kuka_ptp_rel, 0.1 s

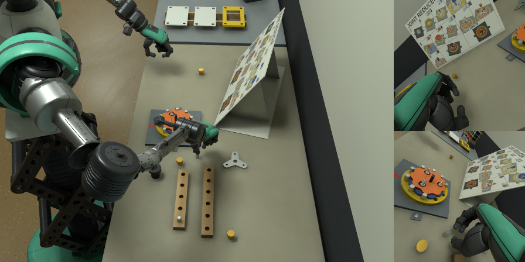R joints 67 70 -97 113 70 -28 -1, 416 -193 58, 2 2 -100, 66 75 2, 14, tips 15 32 124, 23 61 125, 6 62 125, -10 40 65, -21 39 59. L joints 86 83 -113 126 43 -37 45, 396 258 100, 1 0 -100, -94 34 -1, 11, tips 17 -28 106, 17 -66 108, 6 -44 74, -10 -40 66, -21 -39 59. Torso joints 363. Base. Camera 141 -1041 1051, 21 67 -72, 95 -30 0

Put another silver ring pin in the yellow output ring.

R: PTP_REL {A1 -0.62, A2 -0.53, A3 -0.08, A4 -0.20, A5 -1.37, A6 0.38, A7 1.11}
R: GRIP(7.1)
R: SET_thumb({thumb_x -0.1, thumb_y -2.5, thumb_z 0.1})
